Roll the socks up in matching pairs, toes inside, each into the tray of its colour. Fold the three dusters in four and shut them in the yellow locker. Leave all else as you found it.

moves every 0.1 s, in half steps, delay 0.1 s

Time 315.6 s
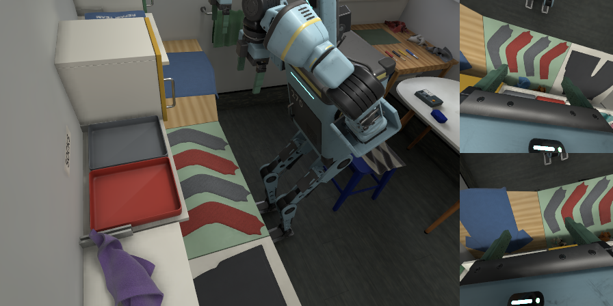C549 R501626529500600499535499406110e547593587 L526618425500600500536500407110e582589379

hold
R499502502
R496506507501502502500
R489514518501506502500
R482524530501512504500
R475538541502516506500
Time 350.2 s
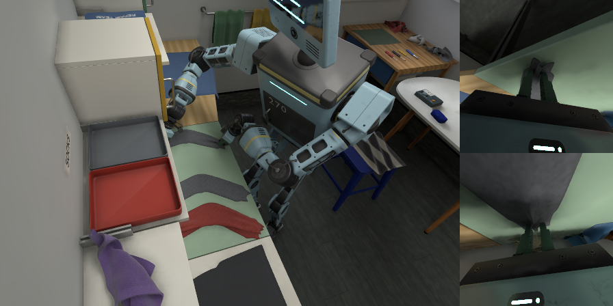C549 R430752469447574459561500421019e482684561 L512752483456588518463500407019e572704406

R500508500502500499491 L500508500499500498490
R502506499502500499491 L499508498499500498490
L499506498500500500490
R501508502499500498500
hold
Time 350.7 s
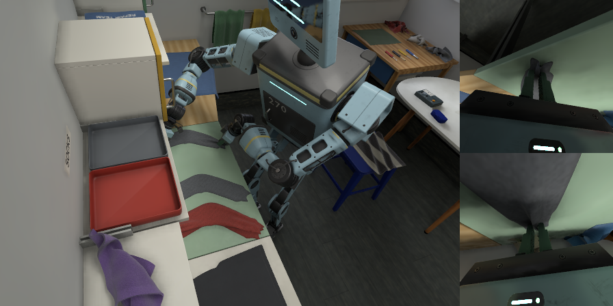C549 R430752469447574459561501421010e482684560 L512752483456588518463500407009e572704406

R501508502499500498496 L500508500499498498497
hold
L500508500499500498504
hold
hold
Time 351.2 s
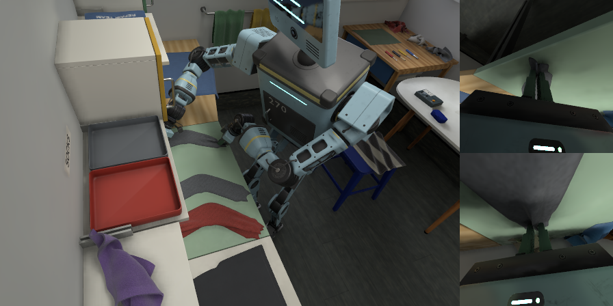C549 R429752469447574459561500421010e482684561 L512752483456588517463500407006e572704406

L499506498499500498497
R502508499502500499503
L500506500500500500505
R502508499501500498495 L500508500500500500495
hold
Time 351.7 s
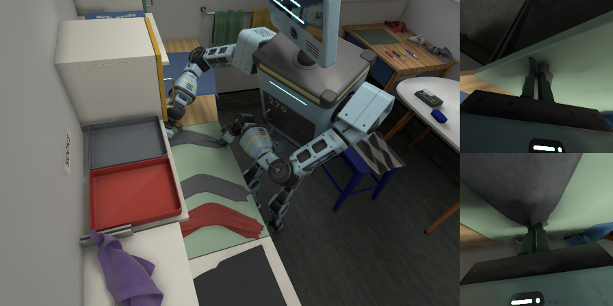C549 R430752469446574459561500421004e482684561 L512752484456588518463500407009e572704406

R501508502
L499506498
hold
R501506502 L499508498
hold
hold
R500508500
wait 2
R511494503500500500500 L506488498499496496500
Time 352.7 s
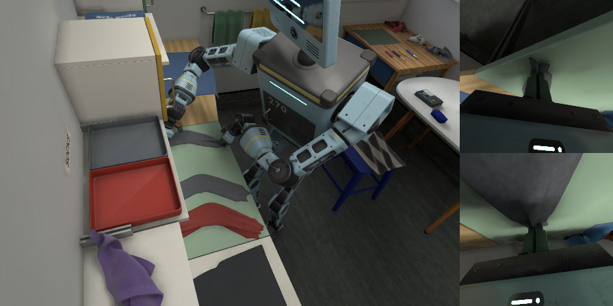C549 R430752469447574459561500421003e482684561 L512752484456588518463500407003e572704406

R520480503499500502500 L512470497498494492500
R521468500 L512456497498494492500
R522466498497500503500 L515454494498494492500
R524470495497500503500 L516456491496494493500
R523472493497500503500 L516456489496494493500
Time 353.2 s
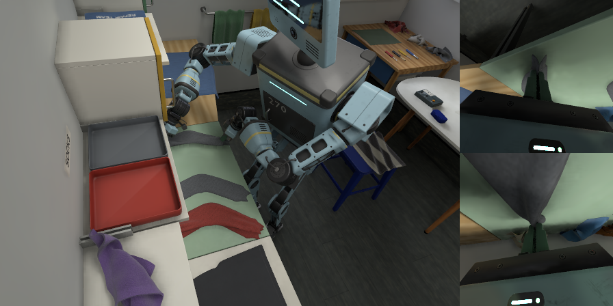C549 R435745469445572458561500421003e482681564 L515743482461591514468501405003e570702406

R522470491497500503500 L516456489498494494500e488484495
R522470491499500504500 L517456487498494494500
R523468487499500504500 L518454482498494492500
R526466482497500503500 L521450479497492490500
R526464476497500503500 L524448474497492490500
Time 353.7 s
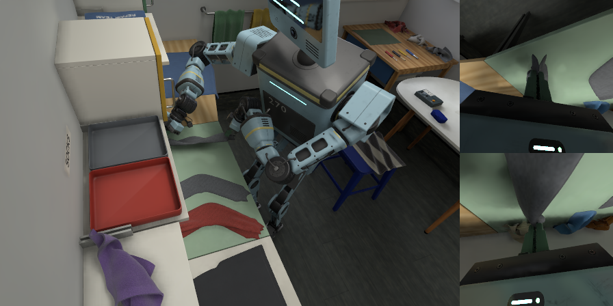C549 R440738467443570457561500421003e483679565 L519731479465593510473500404003e568699405

R529464471497500505500 L526446469497492490500e486474479
R530466466497500505500 L528450462497492490500e477454463
R528472462497500503500 L527456459497492490500e477444457
R525478459497500503500 L525464457497490490500e484448455
R522484456497500503500 L522474456499492490500e493456456
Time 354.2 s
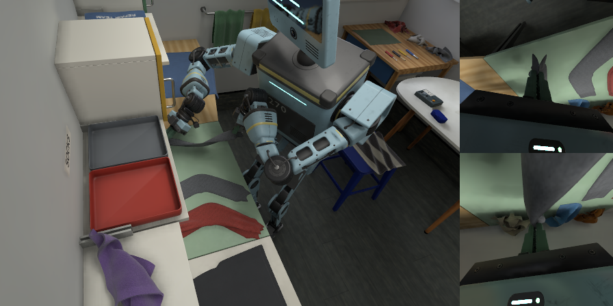C549 R449727458440566454561500421003e483684561 L527716469473596505481500402003e563690398

R520494454 L520486454499496490500e502462451
R517498451 L517494451498498492500e507460448
R515500445 L516498447498500492500e510452443
R514502442 L515500444500500492500e518460442
R514502442501500502500 L515498444500500492500e526480448
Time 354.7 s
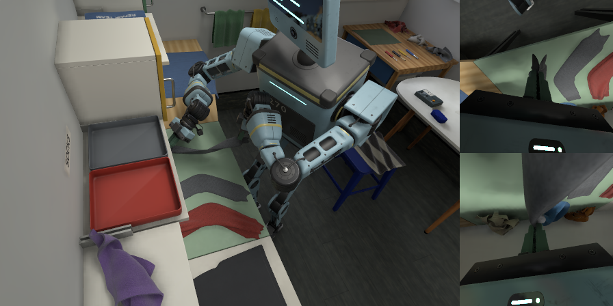C549 R454726444440565454561500421003e483696548 L532713455481598503484500401003e564677383

R514500442 L513498444498500492500e530490454
R513500444 L513500446498500494500e526478455
R510500449 L511502451498500494500e524466455
R507504452499500498500 L509506453499502498500e531478457
R505508455501500498500 L506512458502504506500e540496459
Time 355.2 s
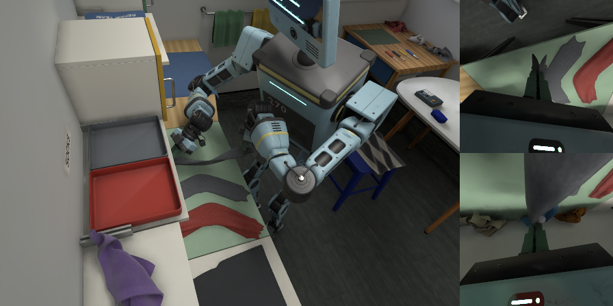C549 R457726428439565454561500421003e484705531 L536713441486599502483500401003e571671370

R504516457 L505526461503504510500
R500518456501500498500 L505536459503504510500
R496524457503500495500 L503544462500504508500e555532469
R494528458 L504550463500506508500e558536477
R492530461501500498500 L503552468503506510500
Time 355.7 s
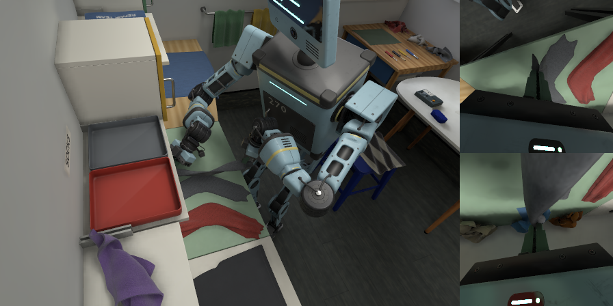C549 R458731416442568455561500421003e486708518 L537722430479598505479500402003e584674360

R494530464501500498500 L503550468503504510500
R497528468501500498500 L502548470501504510500
R495526470501500498500e502500470 L500544473501506510500
R496526472503500497500 L501540477502506508500
R496524474 L499536477502504508500
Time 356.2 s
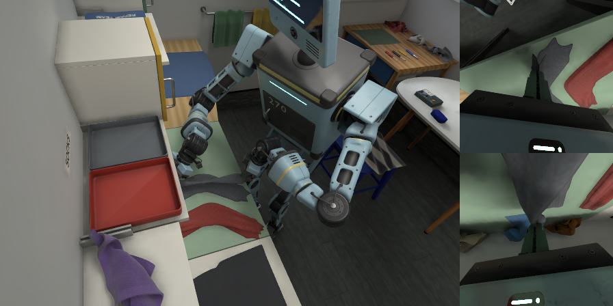C549 R456738407443570456561500421003e488709509 L538734422471595508474500403003e599681355

R499522477501500498500 L500532479503504510500
R498522480501500496500 L500532479505504509500
R498522480503500497500 L499532482505504509500
R498522480503500497500 L499530484502504508500
R497522482 L499530484502504508500
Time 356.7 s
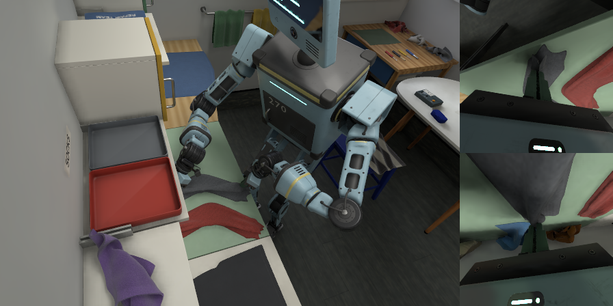C549 R456745400445572458561500421003e490710502 L538744416463592513469501405003e609684353

R497522484501500498500 L498528486503504510500
R499524488501500498500 L499526488503504510500
R499522490501500498500 L497524490502504508500
R500514494 L498516494502502506500
hold
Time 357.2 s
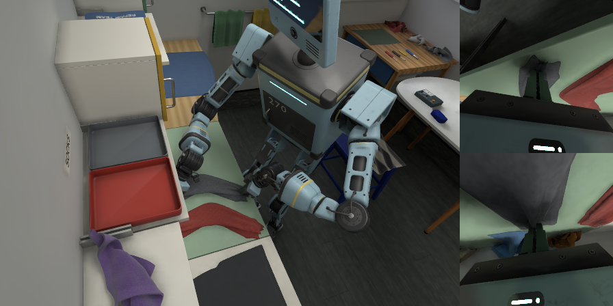C549 R456751397447574459561500421003e491710497 L538751412457589516466500406003e616686353

hold
L499504498
hold
hold
hold
R500500500500500500500 L500500500500500500500
hold
hold
hold
R500500500 L500500500
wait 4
R500502500500500500510 L500502500500500500510
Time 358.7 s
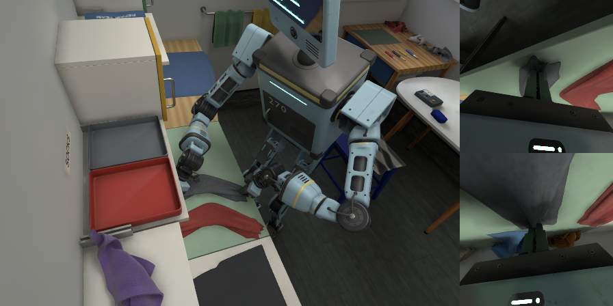C549 R456751396447574459561500421003e492710496 L538751413456588516466500406003e617687353

R498504501501500498507 L499504498499500498508
R498506501
L499504498500500500497
L499504498500500500495
L500504500500500500504
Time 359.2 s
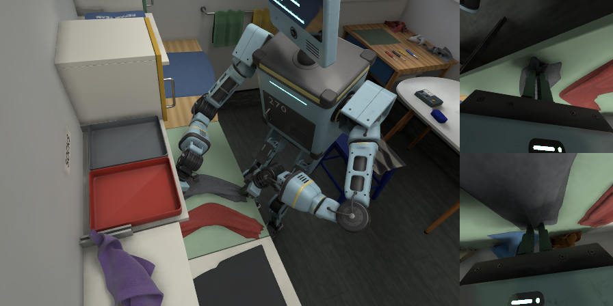C549 R456751397447575459561500421010e492710496 L538751412456588516466500406006e617687353

R500502500
hold
R500502500500500500511 L499502498499500498511
hold
hold
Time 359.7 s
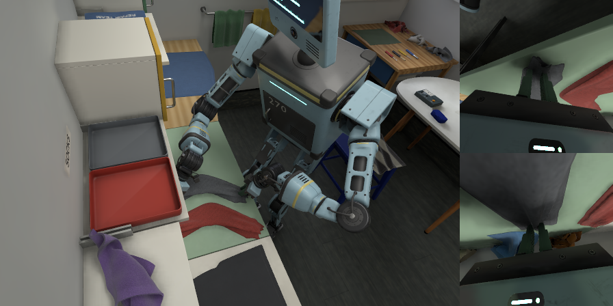C549 R456751397447575459561500421016e492710496 L538751412456588516466500406021e617687353

hold
R500502500500500500510 L500502500500500500511
hold
hold
L499502498
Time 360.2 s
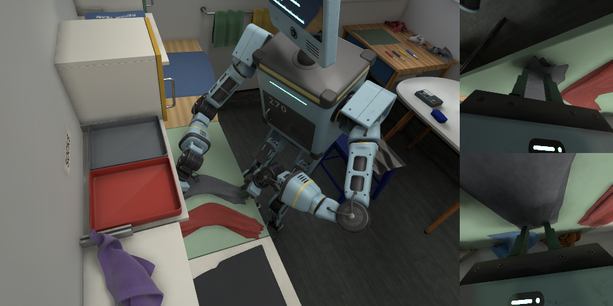C549 R456751397447574459561500421031e492710496 L538751412456589516465500406032e617687353

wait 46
R500500500502500499511 L500502500500500500510
L500500500
R499500498
hold
R500492500 L499492498
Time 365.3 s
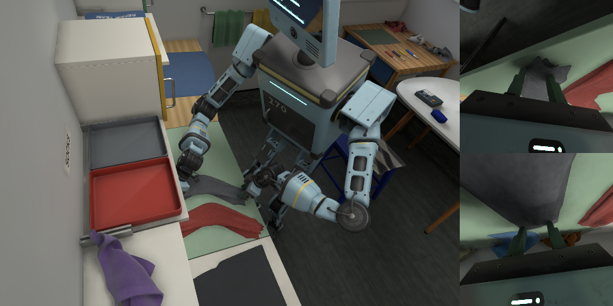C549 R456751397447575460561500421042e492710496 L538751412456589516465500406042e617687353

R502480501 L499474498
R507468502 L499458498
R509460503 L501450498
R516462506501496498500 L503452489500506500505
R526468509507492494500 L499458477501516502500
